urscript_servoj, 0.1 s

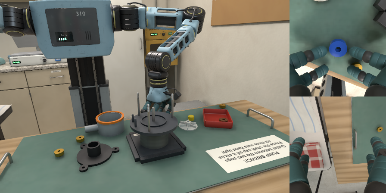R joints 111 54 -102 103 -77 93 138, 471 -234 243, 0 0 -100, 0 100 0, 112, tips 19 -66 131, 19 66 131, -19 66 131, -19 -66 131. L joints 81 77 -113 125 -111 66 -1, 345 296 5, 0 0 -100, 60 -80 0, 31, tips 19 24 109, 19 -23 109, -19 -24 109, -19 24 109. Torso joints 745. Base. Camera 966 146 322, -93 15 -33, 17 98 -4
servoj([1.9365, 0.9379, -1.7727, 1.7911, -1.3421, 1.6180, 2.4076]) # right
rq_move(0) # right
set_thumb([0.019, -0.066, 0.131]) # right
set_index([0.019, 0.066, 0.131]) # right
set_middle([-0.019, 0.066, 0.131]) # right
set_ring([-0.019, -0.066, 0.131]) # right
servoj([1.4216, 1.3437, -1.9705, 2.1772, -1.9335, 1.1494, -0.0128]) # left
rq_move(184) # left
set_thumb([0.019, 0.024, 0.109]) # left
set_index([0.019, -0.023, 0.109]) # left
set_middle([-0.019, -0.024, 0.109]) # left
set_ring([-0.019, 0.024, 0.109]) # left
set_torso([0.745])
set_base([0.000, 0.000, 0.0000])

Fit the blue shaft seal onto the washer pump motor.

rq_move(207) # left
set_thumb([0.019, 0.019, 0.109]) # left
set_index([0.019, -0.018, 0.108]) # left
set_middle([-0.019, -0.019, 0.108]) # left
set_ring([-0.019, 0.019, 0.109]) # left
set_base([0.000, 0.000, 0.0003])
